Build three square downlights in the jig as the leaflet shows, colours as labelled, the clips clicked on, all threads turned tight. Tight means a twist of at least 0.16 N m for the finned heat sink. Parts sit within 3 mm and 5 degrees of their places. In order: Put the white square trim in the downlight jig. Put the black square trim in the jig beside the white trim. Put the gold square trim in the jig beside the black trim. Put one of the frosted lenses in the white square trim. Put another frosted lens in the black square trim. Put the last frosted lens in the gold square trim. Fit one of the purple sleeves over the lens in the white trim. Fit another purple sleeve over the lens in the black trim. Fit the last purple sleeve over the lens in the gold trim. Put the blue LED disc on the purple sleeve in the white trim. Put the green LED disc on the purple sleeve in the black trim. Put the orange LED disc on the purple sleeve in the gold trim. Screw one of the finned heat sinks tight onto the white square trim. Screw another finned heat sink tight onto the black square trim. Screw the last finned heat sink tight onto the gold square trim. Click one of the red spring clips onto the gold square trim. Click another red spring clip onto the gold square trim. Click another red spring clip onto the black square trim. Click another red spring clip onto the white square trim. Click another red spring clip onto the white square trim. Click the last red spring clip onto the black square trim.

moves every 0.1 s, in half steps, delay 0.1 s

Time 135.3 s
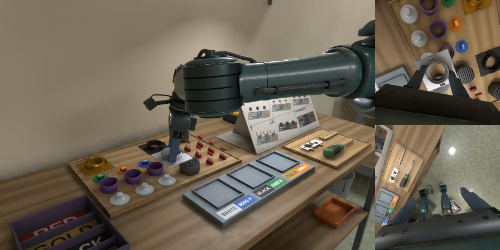C521 R678534458500600499600500491110e744490423 L495592430481598499492499600056e511524354

L584502436e526502436
L583504434e528498442
L578512441e526494449
L567520447500498497500e525492460
L545526464e516494475
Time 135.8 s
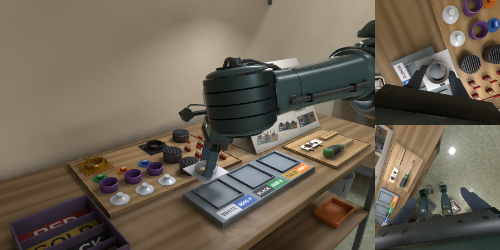C521 R679534458500600499600500491110e744491423 L516593413482598499492500600056e518523339

L525528480e507500492
L511518494499500498500
hold
hold
L500500500
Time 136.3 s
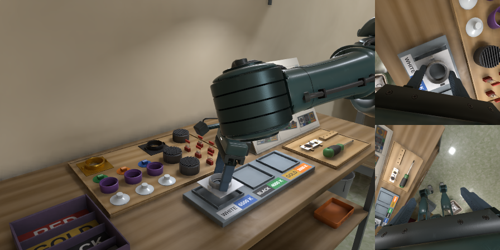C521 R678534458500600499600500491110e745490424 L521598409483598499491500600056e518523339

hold
hold
L493514495
L490528490
L494526492500498500500
L499518498
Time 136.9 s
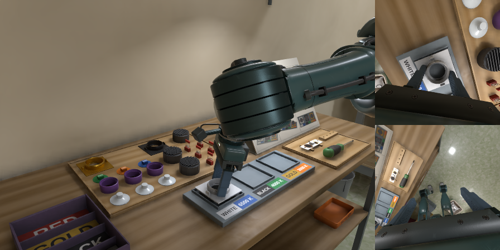C521 R678534458500600499600500491110e745490424 L520602408483598498491500600056e518523338

L500510500
L500506500
hold
hold
L500500500500500500510
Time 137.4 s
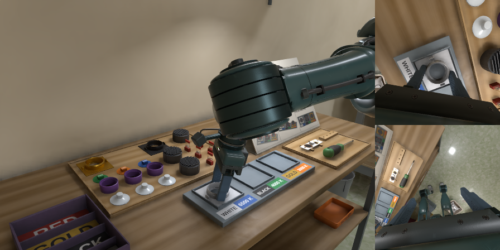C521 R678534458500600499600500491110e745490424 L520604408483598498490500600056e518523339

L500500500500500500507
hold
hold
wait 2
L500482500e505504493
L497462505500500500507e505500491
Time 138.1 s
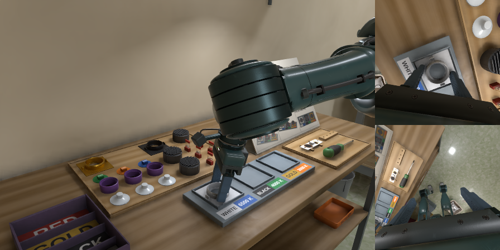C521 R678534458500600499600500491110e744490423 L520602408483598498490500600063e518524339

L484450525e495502509
L469452548499502498500
L455468569
L448486579500500497500
L445498585e467508574
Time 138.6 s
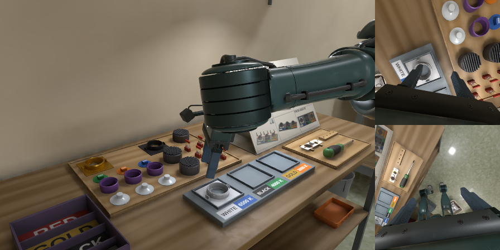C521 R678534458500600500600500491110e744491423 L511592422484599498491500600070e513524349

L445500585502502499500e472508578
L445500585e476500583
L445500585500502497500e480494585
L445502585e486496585
L445500585
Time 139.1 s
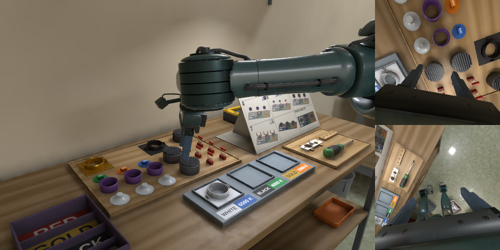C521 R679534458500600500600500491110e744491423 L496593445487599498492501600070e507524372

L445500585500500500500
L445502582502500499500
L445502582502502499500
L445504582
L448514577500500500500
